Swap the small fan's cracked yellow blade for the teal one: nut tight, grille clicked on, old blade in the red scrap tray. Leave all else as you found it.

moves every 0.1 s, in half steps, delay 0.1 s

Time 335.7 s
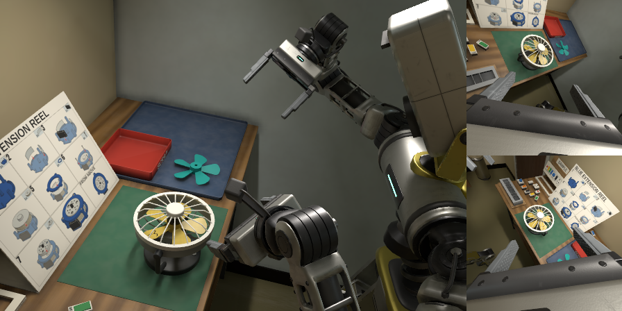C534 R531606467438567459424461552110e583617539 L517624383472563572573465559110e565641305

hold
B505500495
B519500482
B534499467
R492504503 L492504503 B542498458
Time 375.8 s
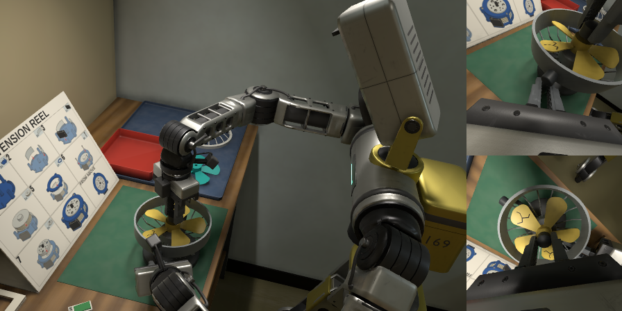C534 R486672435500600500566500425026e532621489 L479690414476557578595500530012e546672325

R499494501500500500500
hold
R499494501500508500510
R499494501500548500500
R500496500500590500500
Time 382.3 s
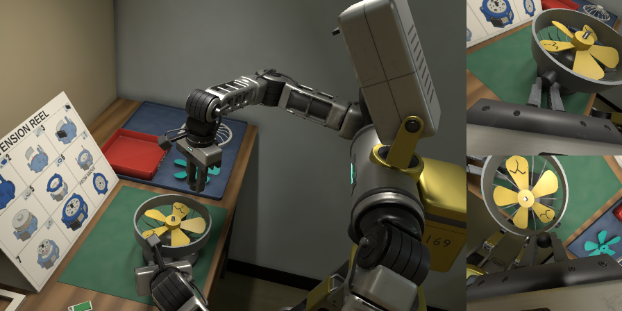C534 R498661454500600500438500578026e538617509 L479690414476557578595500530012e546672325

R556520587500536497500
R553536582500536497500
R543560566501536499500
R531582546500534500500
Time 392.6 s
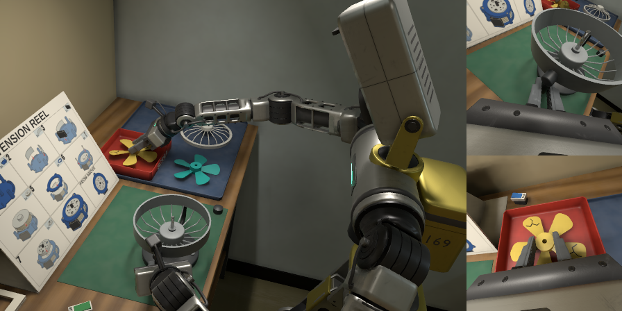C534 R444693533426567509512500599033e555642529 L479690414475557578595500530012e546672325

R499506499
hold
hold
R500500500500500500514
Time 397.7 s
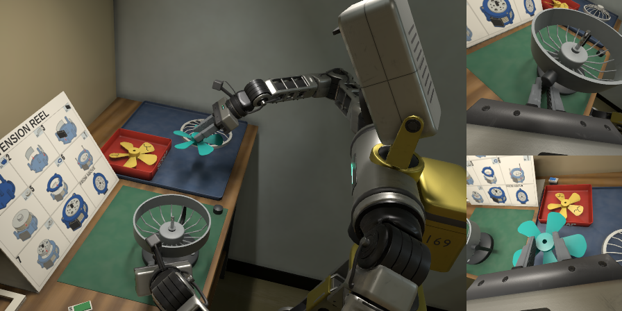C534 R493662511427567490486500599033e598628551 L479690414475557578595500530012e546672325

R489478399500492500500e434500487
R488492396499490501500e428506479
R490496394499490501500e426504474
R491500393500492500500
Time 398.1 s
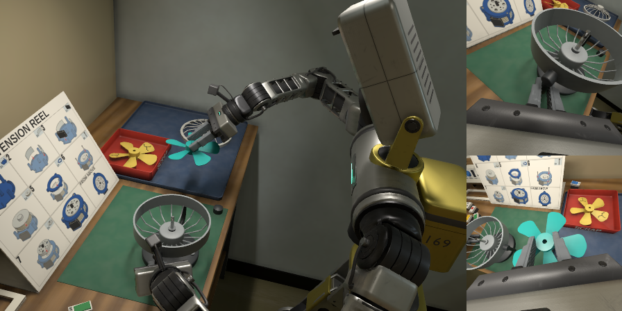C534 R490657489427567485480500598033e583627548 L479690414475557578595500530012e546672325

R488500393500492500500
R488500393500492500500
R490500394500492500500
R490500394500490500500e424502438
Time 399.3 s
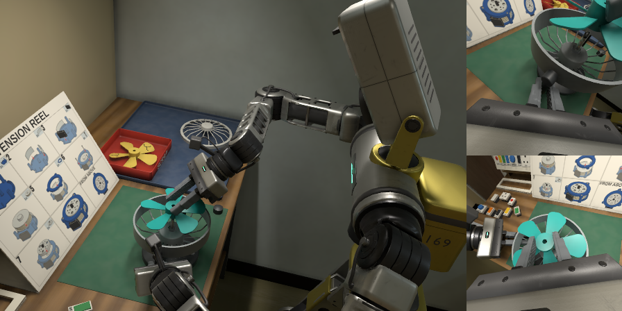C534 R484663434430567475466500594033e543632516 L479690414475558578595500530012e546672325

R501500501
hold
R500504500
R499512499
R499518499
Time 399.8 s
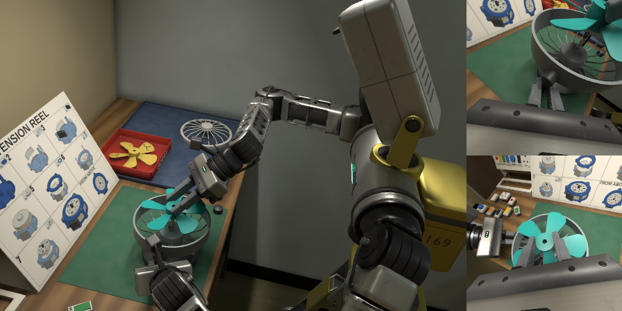C534 R484663434430567475466500594033e543633516 L479690414475558578595500530012e546672325

R499520499
R500514500
R500506500
hold
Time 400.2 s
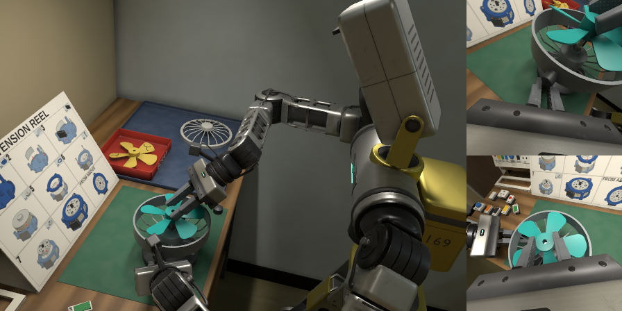C534 R484667434430567475466500594033e543635516 L479690414475558578595500530012e546672325

hold
R500516500
R500532500
R500532500
R499522501
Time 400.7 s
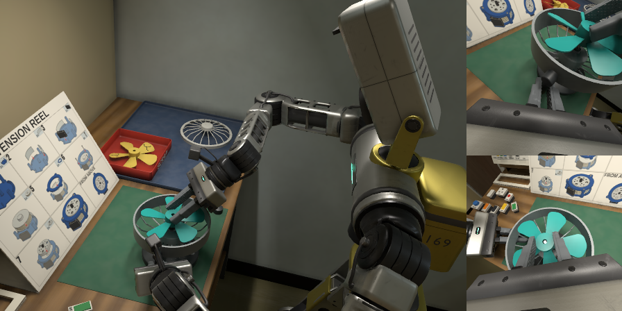C534 R484671434430567475466500594033e544637516 L479690414475557578595500530012e546672325

R499516501
R500510500
hold
R500506500
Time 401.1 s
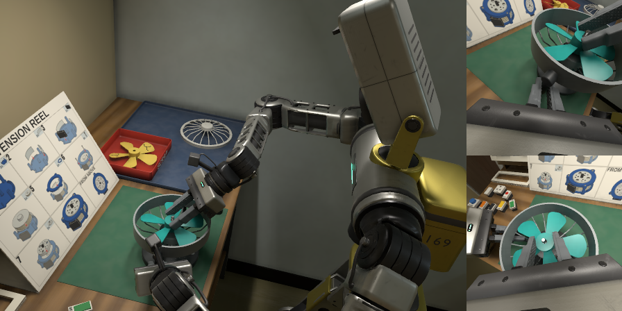C534 R484674434430567475466500594033e544639516 L479690414475557578595500530012e546672325

hold
hold
R500506500501500499515
hold
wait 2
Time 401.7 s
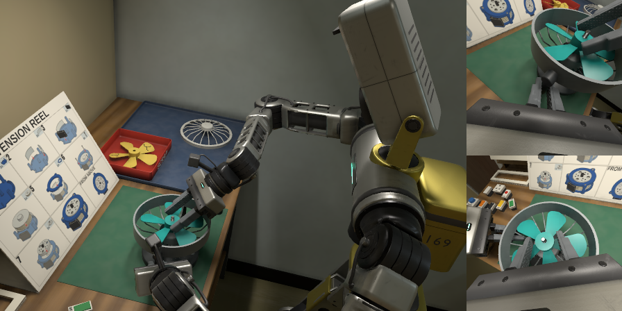C534 R484675434430567475466500594048e544639516 L479690414475557578595500530012e546672325

R500484500
R500458500e495470503
R508438512500502494500e496454510
R522430533502504486503
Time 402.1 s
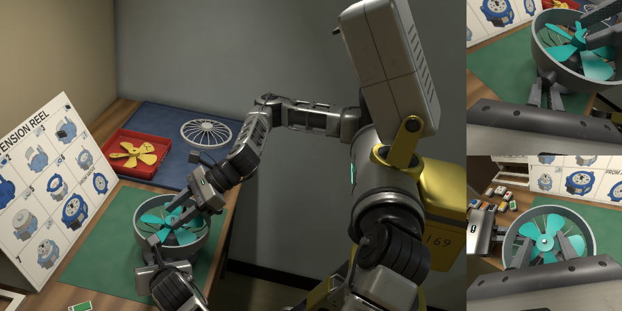C534 R484670434430567475466500594048e544637516 L479690414475557578595500530012e546672325

R537446557506506478500
R551476578507508471500
R560496589508508467500
R563504591508510464500
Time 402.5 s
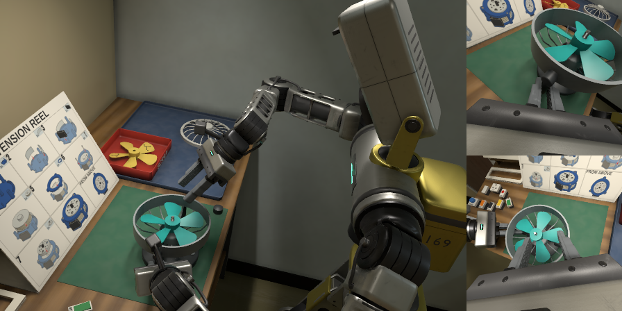C534 R492659446440578480471502596051e548627524 L479690414476557578595500530012e546672325

R563510591508510464500
R560516591509510465500e551486548
R554534583509510465500
R548562570508510464500
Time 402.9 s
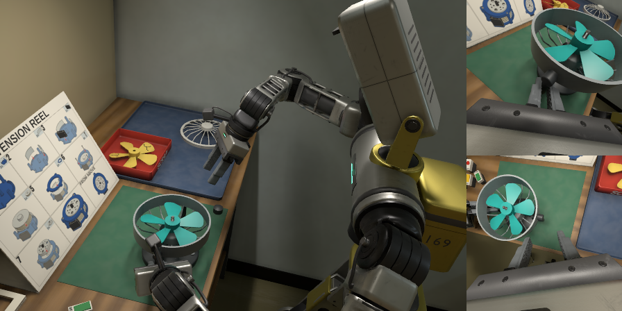C534 R505660463459590488477503597051e559624535 L479690414476557578595500530012e546672325

R534586549508510464500
R517600529509510465500
R508594512508510470500
R503574503507508474500
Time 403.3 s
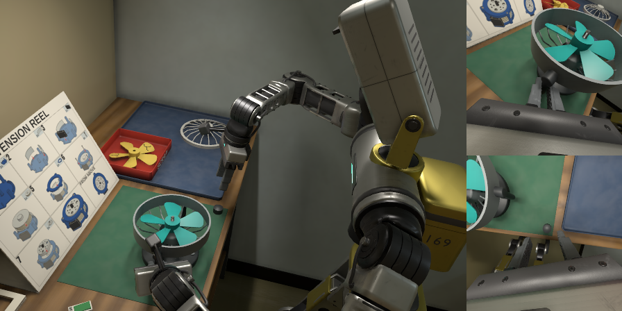C534 R514678477487599496487502599051e562629538 L479690414476558578595500530012e546672325

R500546500505504483500
R500520500
hold
R500500500500500500500
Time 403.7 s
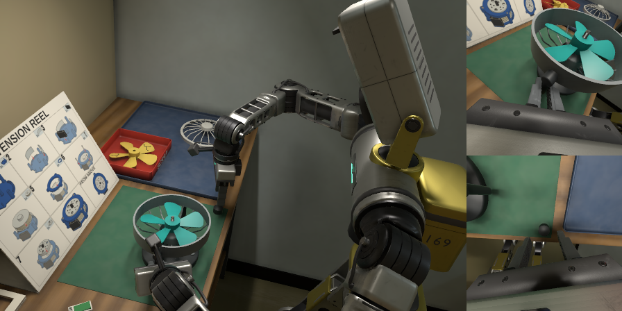C534 R515689477500600500491500600051e559634534 L479690414476558578595500530012e546672325

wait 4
R499498499
hold
hold
hold
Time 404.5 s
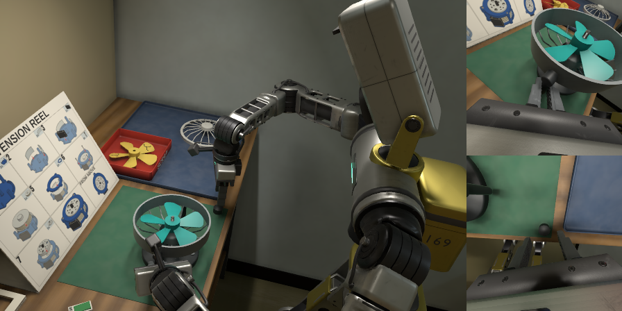C534 R515689477500600500491500600051e559634534 L479690414476558578595500530012e546672325

R500526500500500500491
R500552500
R500554500
R500540500
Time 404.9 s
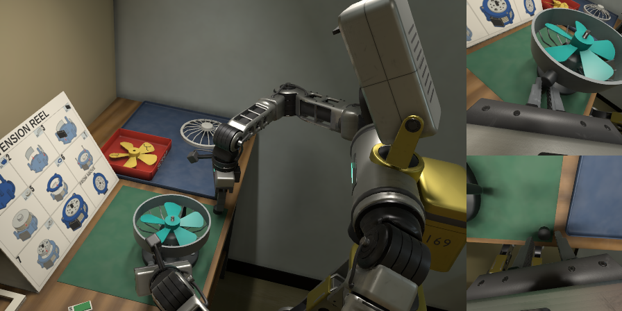C534 R515696477500600500490500600042e559636534 L479690414476558578595500530012e546672325

R500526500
R499516499
R500508500
hold
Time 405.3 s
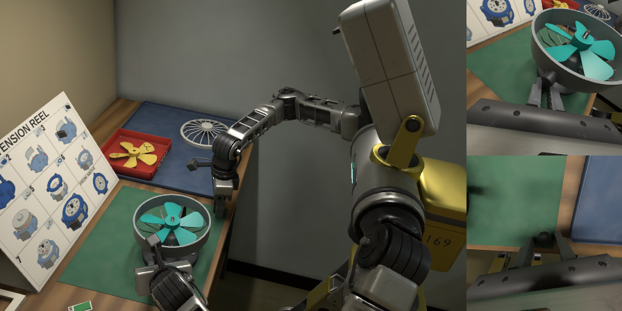C534 R515701477500600500490500600042e559639533 L479690414476558578595500530012e546672325

R499500501500500500460
R500500500500500500460
R500498500500502500467
hold
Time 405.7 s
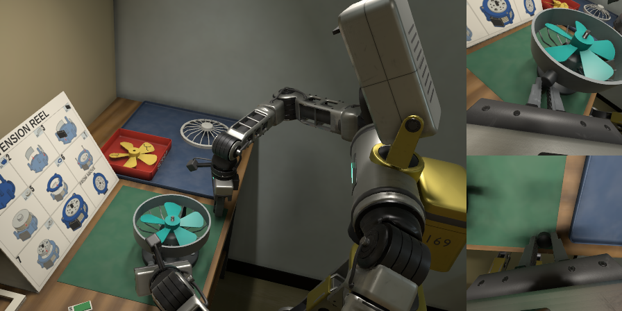C534 R515701477500600500491500600026e559640533 L479690414476558578595500530012e546672325

R499500499500500500500
hold
hold
hold
R500476500
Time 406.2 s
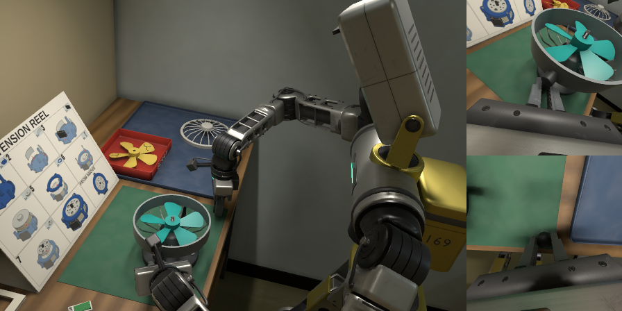C534 R514701477500600500491500600026e559640533 L479690414476558578595500530012e546672325

R500450500e497472506
R500438500500498500500e496462507
R500434500500494500500e497466506
R499432501500484500500
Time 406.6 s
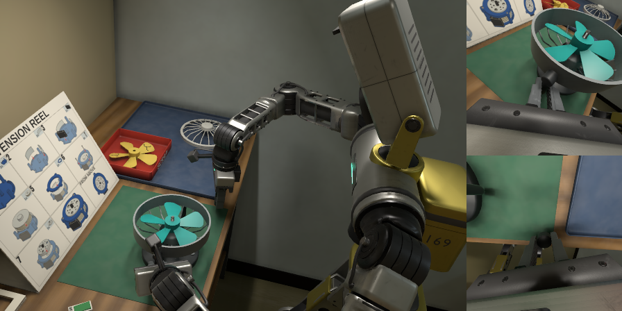C534 R514692477500600500490500600026e559634534 L479690414476558578595500530012e546672325

R500432500501474499500
R497432495501466499500
R492432488500464500500
R488436481500464500500
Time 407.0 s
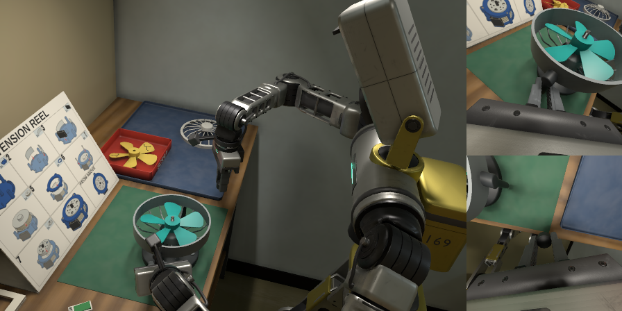C534 R514677477500600500472500596026e557628534 L479690414476558578595500530012e546672325

R481442473500462500500
R475454462499462499500
R469464454499464499500
R464476447500464500500
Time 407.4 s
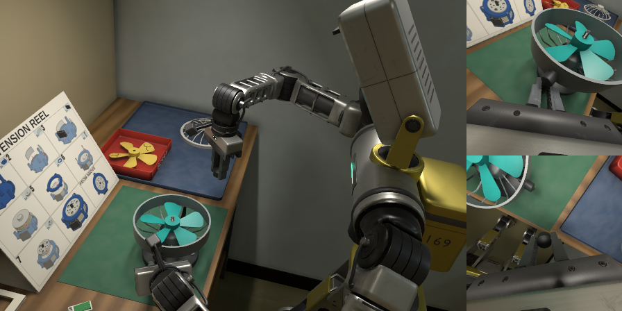C534 R510664471500600500446500584026e551622528 L479690414475558578595500530012e546672325

R463488443501464501500
R461496444501464501500
R461500444499464501500
R461502441499464501500
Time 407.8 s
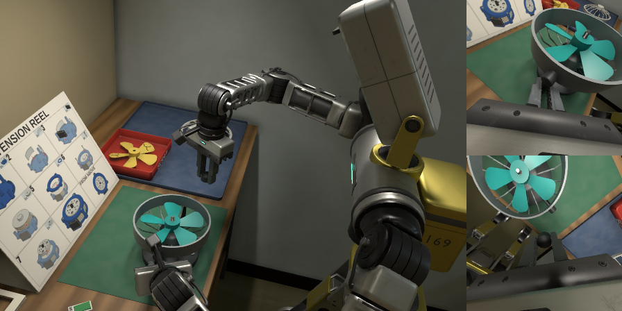C534 R502661459501600501425500566026e542619516 L479690414475558578595500530012e546672325

R461502441500464500500
R463502443500464500500
R463502443499464501500
R463508445499464501500
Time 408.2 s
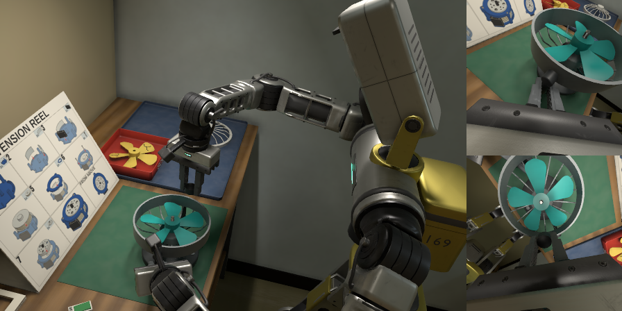C534 R494661447501600500411501546026e536618502 L479690414475558578595500530012e546672325

R465518450500468500500
R477532463500478500500
R488540481499490501500
R495528493
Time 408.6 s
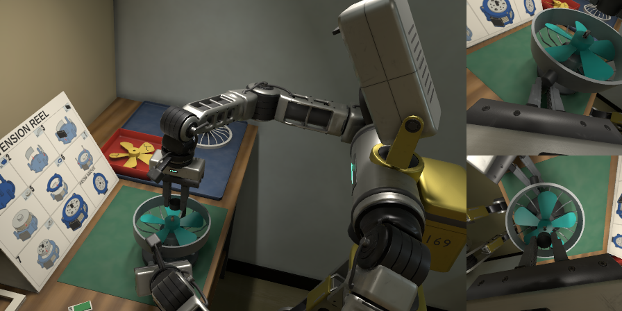C534 R486665435501600500402501520026e532619489 L479690414475558578595500530012e546672325

hold
R500500500
hold
R499502501
R499512501
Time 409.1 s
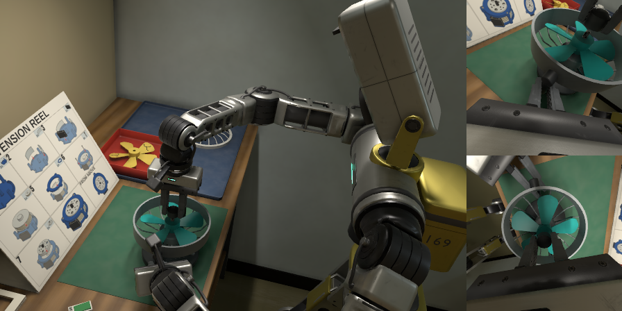C534 R486668434500600500402500519026e532621489 L479690414475558578595500530012e546672325

R499522501
R500516500
hold
hold
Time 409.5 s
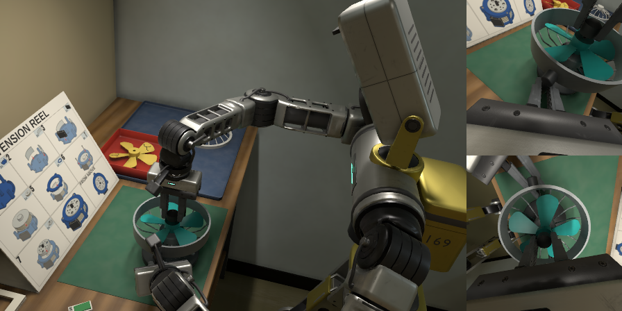C534 R486671434500600500402500519026e532623489 L479690414476558578595500530012e546672325

R499500499500540500500
R499500499500582500500
R500500500500596500500
R500500500500596500500
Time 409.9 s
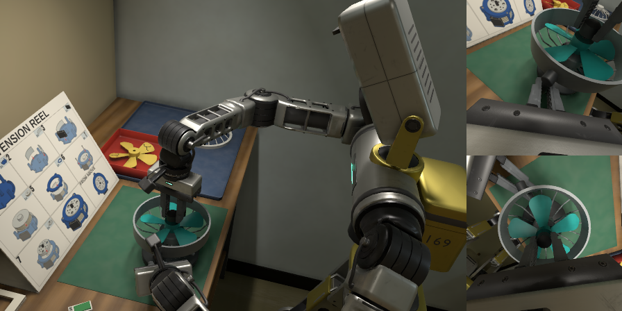C534 R486671434500600500412500548026e532623489 L479690414476558578595500530012e546672325

R500502500500596500500
R500502500501598499500
R500500500501598499500
R500500500500598500500
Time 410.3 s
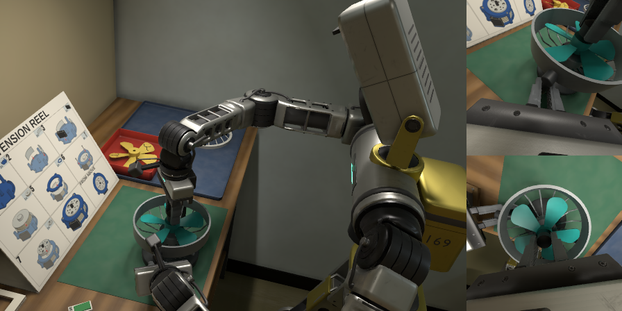C534 R486672434500600500468500595026e532623489 L479690414476558578595500530012e546672325

R500500500500598500500
R500500500500596500500
R499500499500596500500
R499500499500598500500
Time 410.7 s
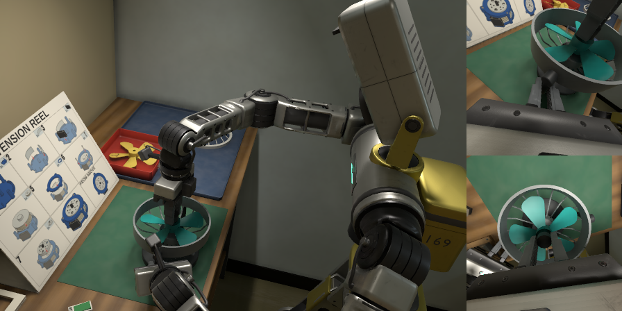C534 R486672434500600500541500591026e532623489 L479690414476558578595500530012e546672325

R499500499500598500500
R500500500500598500500
R500500500500598500500
R499500499500596500500
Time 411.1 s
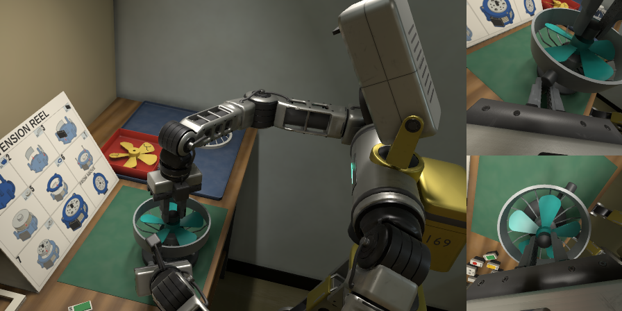C534 R486672434500600500592500539026e532624489 L479690414475558578595500530012e546672325

R499500499500596500500
R499502499500590500500
R499502499500556500500
R499502499500520500500
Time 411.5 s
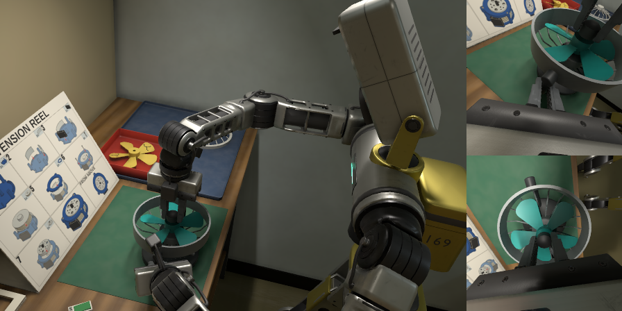C534 R486672434500600500595500469026e532624489 L479690414475558578595500530012e546672325

hold
hold
R499502499500454500510
R499500499500408500500
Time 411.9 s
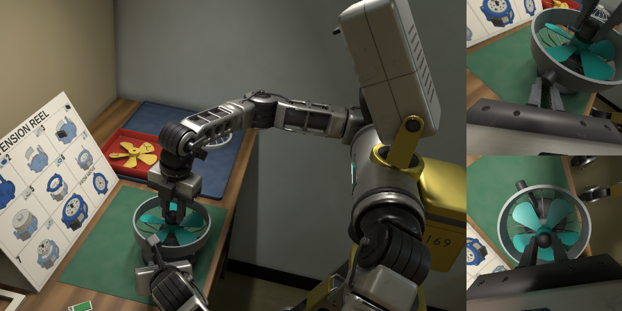C534 R486672434500600500592500460026e532624489 L479690414475558578595500530012e546672325

R500500500500390500500
R500500500500390500500
R499500501500392500500
R499500501500392500500
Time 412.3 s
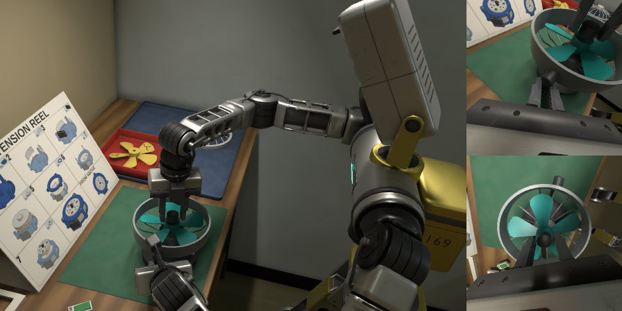C534 R486672434500600500594500535036e532624489 L479690414475558578595500530012e546672325

R500500500500392500500
R500500500500390500500
R500500500500390500500
R499500501500392500500
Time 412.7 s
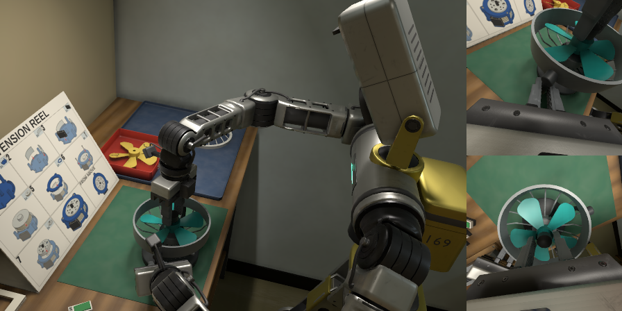C534 R486672434500600500537500593036e532623489 L479690414475558578595500530012e546672325

R499500501500392500500
R500500500500392500500
R500500500500392500500
R500500500500390500500
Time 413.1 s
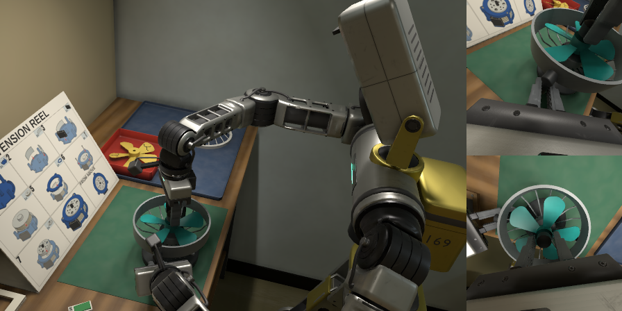C534 R486672434500600500457500590036e532622489 L479690414475558578595500530012e546672325

R500500500500390500500
R500500500500392500500
R500500500499392499500
R499500499499392499500
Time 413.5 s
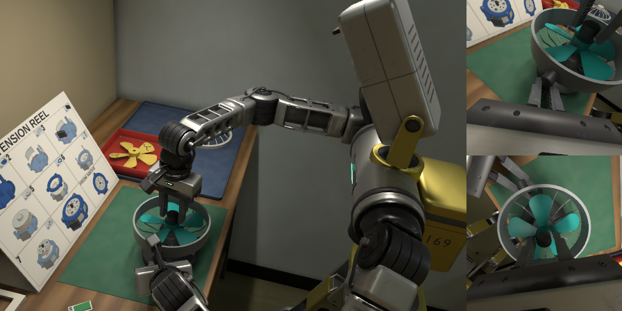C534 R486672435500600500404500529036e532622489 L479690414475558578595500530012e546672325

R497500500500392500500
R500500500500390500500
R500500500500390500500
R500500500500392500500
